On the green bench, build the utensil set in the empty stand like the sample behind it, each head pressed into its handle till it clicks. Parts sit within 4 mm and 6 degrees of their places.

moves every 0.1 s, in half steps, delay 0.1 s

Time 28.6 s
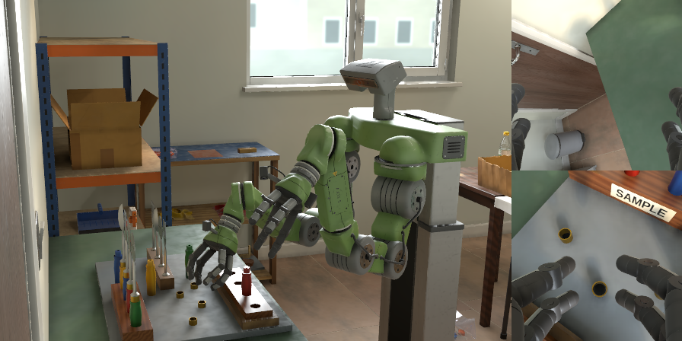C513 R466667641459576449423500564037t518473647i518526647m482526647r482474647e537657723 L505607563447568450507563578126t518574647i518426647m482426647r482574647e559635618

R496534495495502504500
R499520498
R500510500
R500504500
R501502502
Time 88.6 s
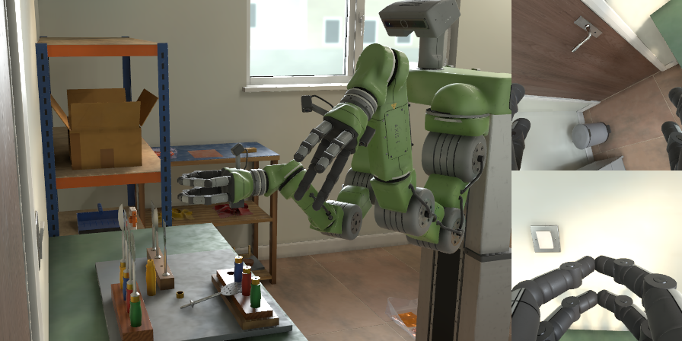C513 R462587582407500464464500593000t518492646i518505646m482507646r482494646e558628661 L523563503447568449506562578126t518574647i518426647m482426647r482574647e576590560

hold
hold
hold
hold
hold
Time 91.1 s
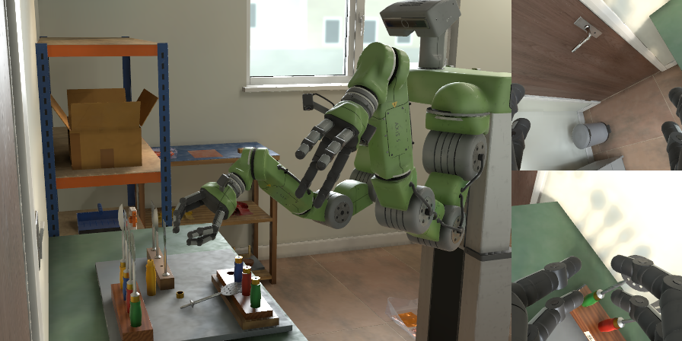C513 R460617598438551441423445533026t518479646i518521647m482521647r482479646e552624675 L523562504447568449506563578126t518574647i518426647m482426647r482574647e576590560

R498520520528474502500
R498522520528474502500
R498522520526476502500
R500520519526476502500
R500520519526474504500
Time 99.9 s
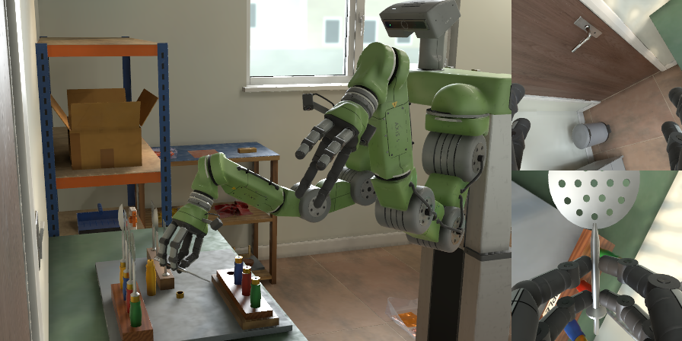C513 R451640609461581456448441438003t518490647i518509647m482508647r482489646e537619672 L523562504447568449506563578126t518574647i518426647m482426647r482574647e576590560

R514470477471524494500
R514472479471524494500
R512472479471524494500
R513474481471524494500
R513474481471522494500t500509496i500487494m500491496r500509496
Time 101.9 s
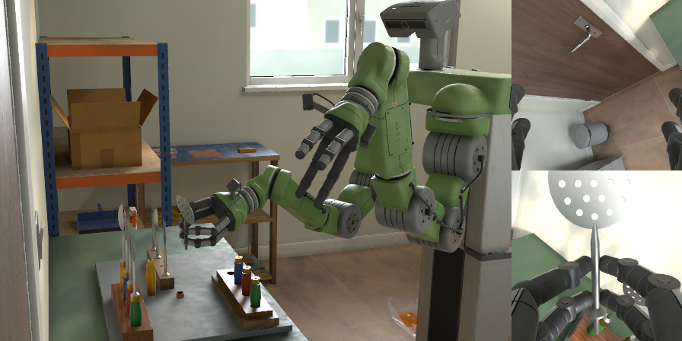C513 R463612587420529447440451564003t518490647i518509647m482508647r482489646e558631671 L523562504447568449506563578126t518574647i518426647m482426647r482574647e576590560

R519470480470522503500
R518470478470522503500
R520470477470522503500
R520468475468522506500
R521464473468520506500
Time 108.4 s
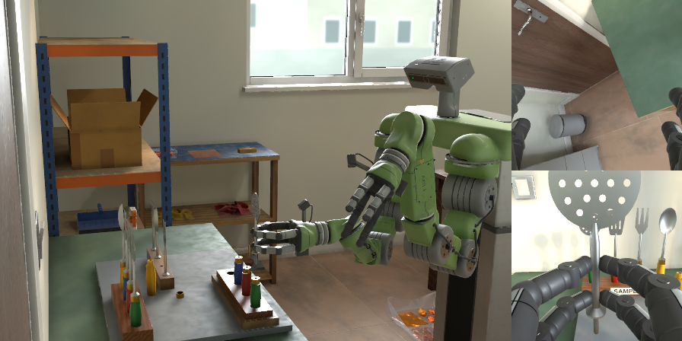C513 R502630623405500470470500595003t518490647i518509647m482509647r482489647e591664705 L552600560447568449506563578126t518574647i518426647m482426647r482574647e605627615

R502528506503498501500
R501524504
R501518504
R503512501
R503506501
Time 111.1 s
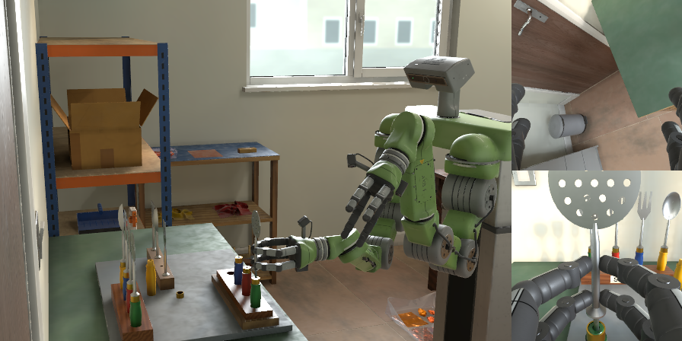C513 R502642624405500469469498595003t518490647i518509647m482509647r482489647e592669709 L552600560447568449506563578126t518574647i518426647m482426647r482574647e605627615

R500544500
R500542500
R500544500
R500552500
R498548501t499508497i500488495m500489495r500509496
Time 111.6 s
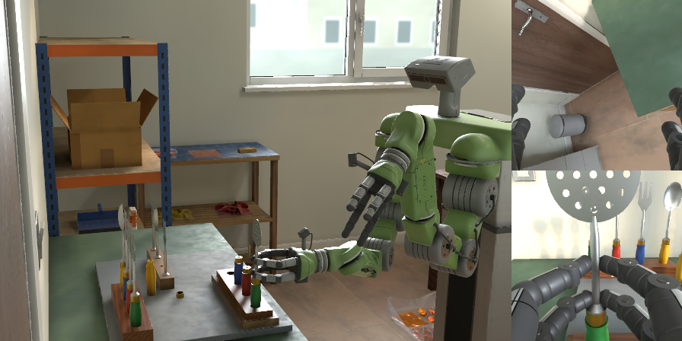C513 R502648624405498469469499595002t519490647i518508647m482509647r482489646e593671710 L552599560447568449506563578126t518574647i518426647m482426647r482574647e605627615

hold
hold
R498532501t500504498i500494498m500494498r500505498
R499518503t501500500i500500501m500500501r500500501
R499504504t500499500i500501500m500501500r500499500
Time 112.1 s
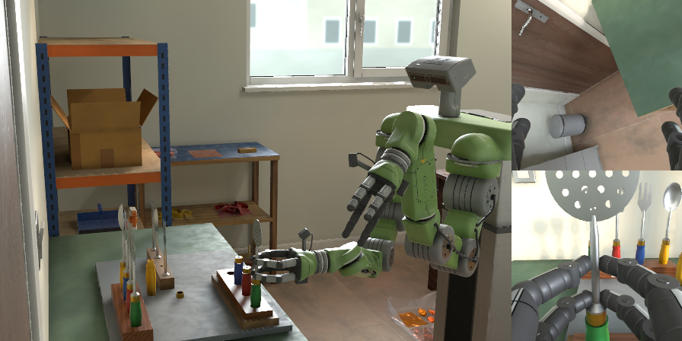C513 R502648624405498469469499595004t519489647i518509647m482509647r482489647e593671710 L552600560447568449506563578126t518574647i518426647m482426647r482574647e605628615

R501492504t500499500i500502500m500502500r500498500
R503490503t500498499i500502499m500502499r500498499
Rt500497499i500503499m500503499r500497499
Rt500492500i500509500m500509500r500492500
Rt499491500i500511500m500511500r500491500
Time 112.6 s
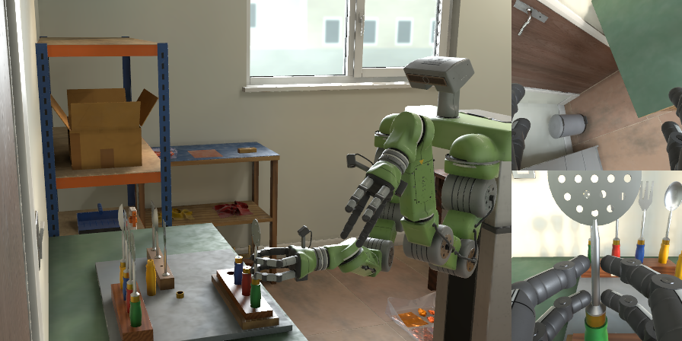C513 R502647624405500469469498595010t519486646i518512647m482512646r482486646e593671710 L551600560447568449506563578126t518574647i518426647m482426647r482574647e605627615

Rr500493500
Rr500497500
R503498503
R516496510
R527494521500498500500
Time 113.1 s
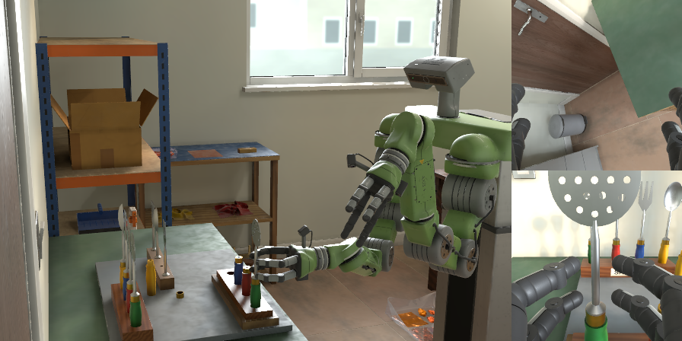C513 R503647624405500469469498595028t518478647i518522647m482522647r482478646e593671710 L551600559447568449506563578126t518574647i518426647m482426647r482574647e605627615

R517492543500496500500
R498490568498494501500t500502500i500498500m500498500r500502500
R482492589498494501500t500504499i500494498m500495498r500505499
R472492605500494500500t500502500i500498500m500498500r500502500
R467492609500494500500t500503499i500495499m500496499r500504499
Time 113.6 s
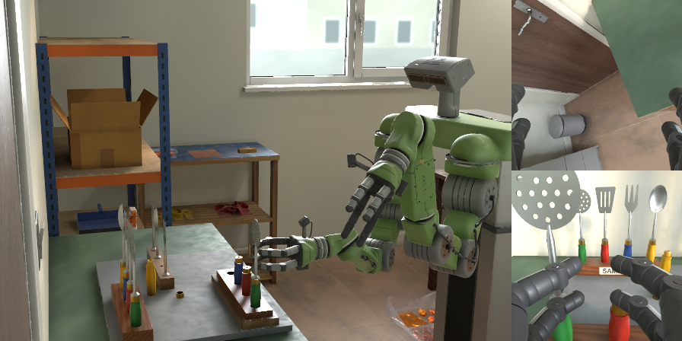C513 R502645643407501464464498593022t518481646i518519646m482519646r482481646e597677726 L551600560447568449506563578126t518574647i518426647m482426647r482574647e605627615

R462494606500494500500t500499501i500501501m500501501r500499501
R454496602498494501500
R447500600498494501500 L503498501
R440504596500494500500r500499500
R433508590500494500500i500501500
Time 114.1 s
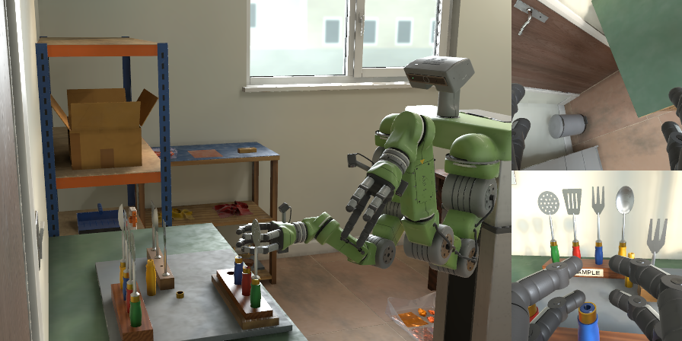C513 R489645669409501458458499591023t518480647i518519647m482519647r482480647e599679741 L552600560447568449506563578126t518574647i518426647m482426647r482574647e605627615

R428512585500494500500
R425516582500496500500
R422518579500496500500
R422520579498496501500
R424522578498496501500
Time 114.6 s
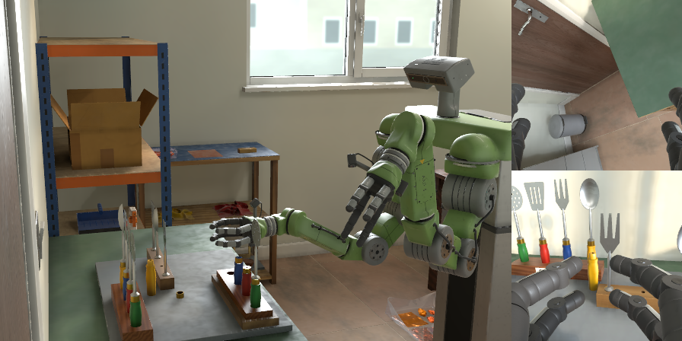C513 R471649688411501454454499589024t518480647i518520647m482520647r482480647e594678744 L552600559447568449506563578126t518574647i518426647m482426647r482574647e605627615

R426524579500496500500
R429526581500496500500
R431528582500496500500
R431528582500496500500
R433530581500496500500
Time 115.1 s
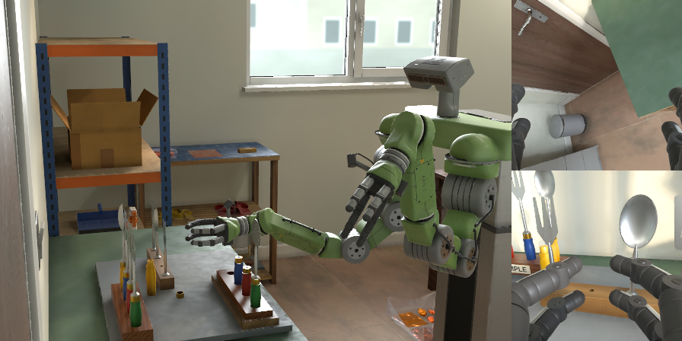C513 R451656710413500450450500587024t518480647i518520647m482520647r482480647e581678749 L552600560447568449506563578126t518574647i518426647m482426647r482574647e605627615

R431530580
R429530576500498500500
R425528561500498500500
R426526544500498500500
R440518516
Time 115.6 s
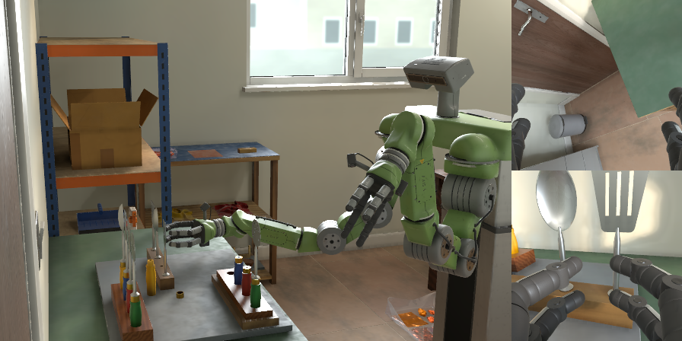C513 R432664728415500448448500585024t518480647i518520647m482520647r482480647e564673756 L552600560447568449506563578126t518574647i518426647m482426647r482574647e605627615

R459510496
R475502487
R486498490
R494500494
R499500496
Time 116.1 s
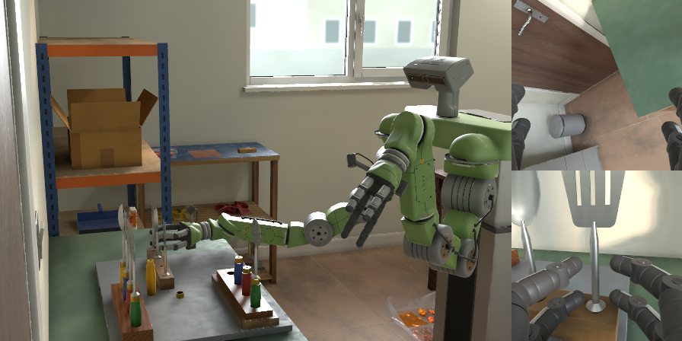C513 R423666728415500447447499585024t518480647i518520647m482520647r482480647e554666757 L552600560447568449506563578126t518574647i518426647m482426647r482574647e605627615

hold
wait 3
R502496499
hold
hold
hold
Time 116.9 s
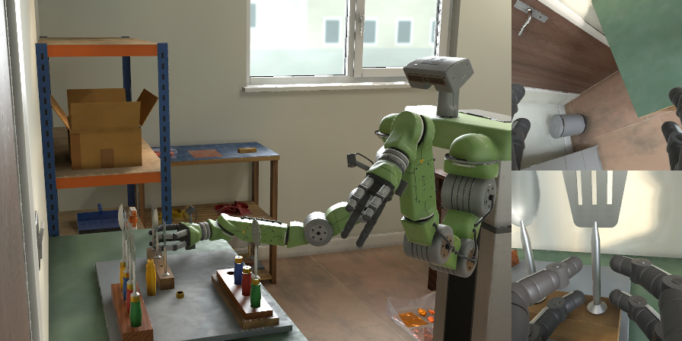C513 R422666727415500448448500585024t518480647i518520647m482520647r482480647e553666756 L552600560447568449506563578126t518574647i518426647m482426647r482574647e605627615

R502498499
R501496497t500504500i500497500m500497500r500503500
Rt500506500i500494500m500495500r500505500
Rt500506500
Rt500506500i500494500m500495500r500505500
Rt500506500i500494500m500495500r500505500
Rt500506500i500494500m500495500r500505500
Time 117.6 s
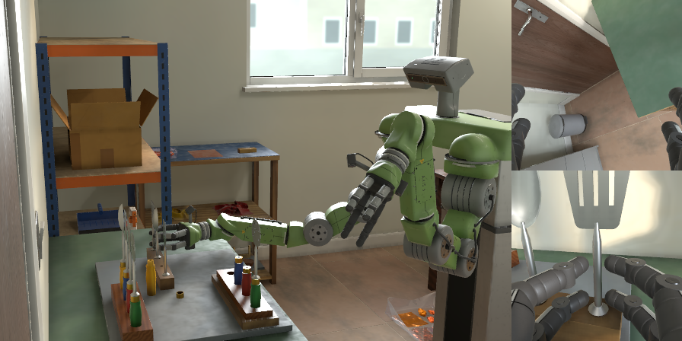C513 R422666727415500448448500585010t518487647i518514647m482514647r482485647e553666756 L552600560447568449506563578126t518574647i518426647m482426647r482574647e605627615

Rt500506500i500494500m500495500r500505500
Rt500501499i500499499m500495500r500505500
Rm500499500r500505500
Rt500506498i500492497m500495498r500505498
Rt500510496i500487495m500490495r500509495
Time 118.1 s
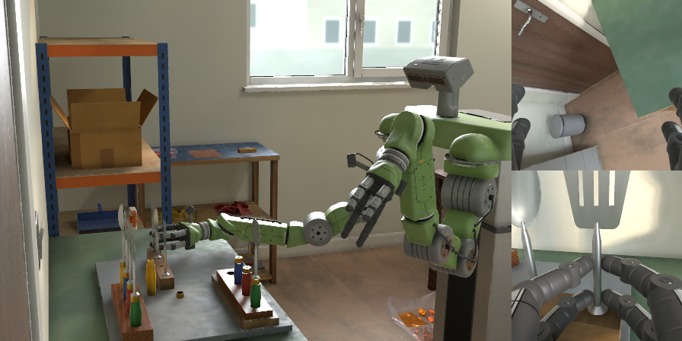C513 R422666727415500448448500585006t518490647i518512647m482511648r482490647e553666756 L552600560447568449506563578126t518574647i518426647m482426647r482574647e605627615

Ri500486495m500488495r500510495
hold
Rr500509496
hold
Ri500488495
hold
R503494501
R503474501
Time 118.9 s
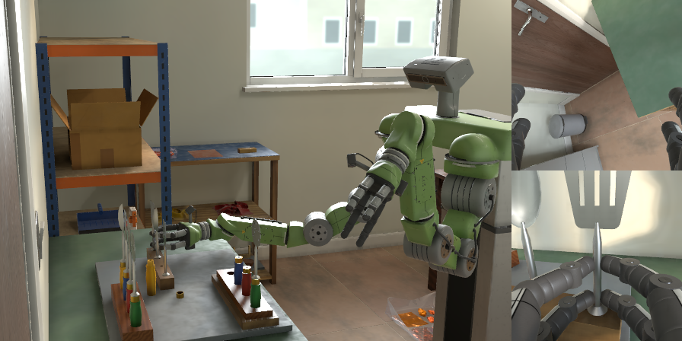C513 R422666727415500448448500585003t518492647i518511647m482510647r482491646e553666756 L552600560447568449506563578126t518574647i518426647m482426647r482574647e605627615

R501450502
R503436501
R508432500
R528432496
R551436488
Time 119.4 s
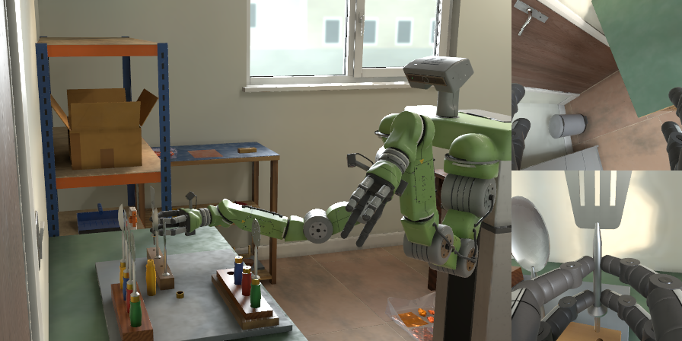C513 R423652727415500448448499585003t518492647i518511647m482510647r482490646e553663756 L552600560447568449506563578126t518574647i518426647m482426647r482574647e605627615

R575446477
R587452465498502501500
R590460453
R587462444
R581466435
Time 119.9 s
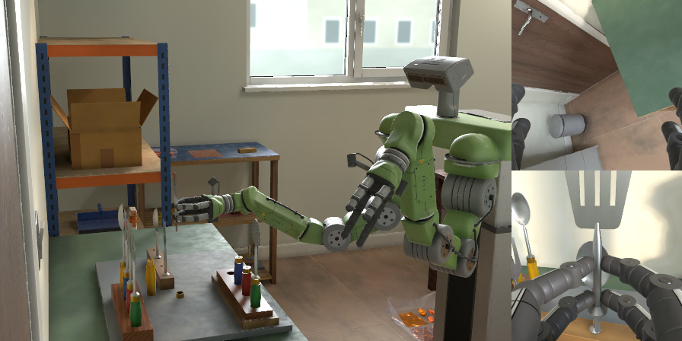C513 R443640718414500449449500586003t518492647i518511647m482510647r482490646e567669753 L552600560447568449506563578126t518574647i518426647m482426647r482574647e605627615

R576470428500500500500
R573472423
R569474420
R566480417501500502500
R564486415
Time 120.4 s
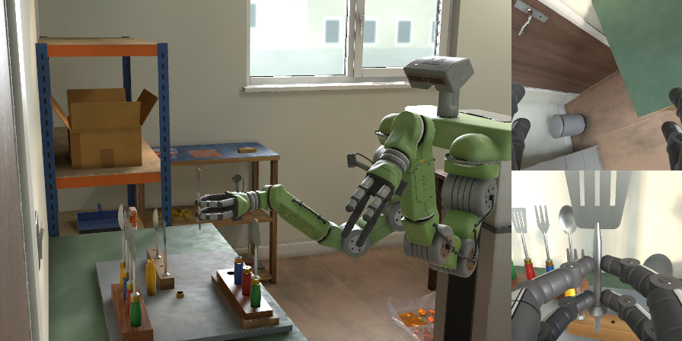C513 R462633698414500449449500586003t518492647i518511647m482510647r482490646e580671746 L552600560447568449506563578126t518574647i518426647m482426647r482574647e605627615

R561490414500500500500
R561494412
R560498410498500501500
R558504411
R558506409500500500500
